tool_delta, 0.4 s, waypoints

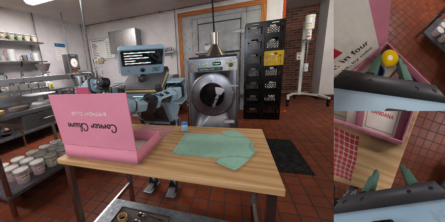R -440 285 1260, 4 98 -20, -98 0 -18, 60. L -521 341 957, -62 77 -15, -24 0 97, 41. Base. Camera 436, -2 24 97, 100 7 0

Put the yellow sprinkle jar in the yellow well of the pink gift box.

R500500500 L493501509500500500491
